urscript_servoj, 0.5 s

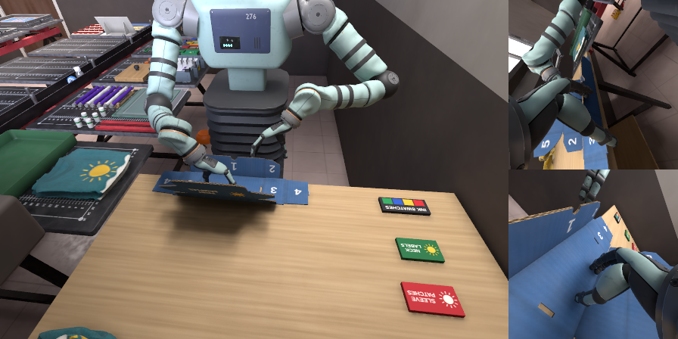R joints 35 14 -27 86 79 -91 -27, 467 -21 16, 14 1 -99, 3 100 1, 49, tips 13 8 105, 18 70 106, 3 70 105. L joints 19 53 -44 132 57 -59 1, 339 116 49, 32 -3 -95, -25 96 -11, 81, tips 13 10 103, 18 -89 104, 4 -91 105. Torso joints 311. Base. Camera 1010 164 562, -76 -11 -64, -12 99 -3
servoj([0.6039, 0.2366, -0.4656, 1.4959, 1.3845, -1.5874, -0.4795]) # right
rq_move(98) # right
set_thumb([0.013, 0.008, 0.105]) # right
set_index([0.018, 0.070, 0.106]) # right
set_middle([0.003, 0.070, 0.105]) # right
servoj([0.3272, 0.9303, -0.7657, 2.3013, 0.9874, -1.0325, 0.0252]) # left
rq_move(0) # left
set_thumb([0.013, 0.010, 0.103]) # left
set_index([0.018, -0.089, 0.104]) # left
set_middle([0.004, -0.091, 0.105]) # left
set_torso([0.311])
set_base([0.000, 0.000, 0.0000])

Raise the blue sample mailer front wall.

servoj([0.5983, 0.2317, -0.4692, 1.4751, 1.3707, -1.5751, -0.4983]) # right
rq_move(82) # right
set_thumb([0.015, 0.005, 0.105]) # right
set_index([0.019, 0.075, 0.106]) # right
servoj([0.2745, 1.0066, -0.7074, 2.2141, 1.2193, -0.8730, 0.0853]) # left
set_middle([0.003, -0.090, 0.105]) # left
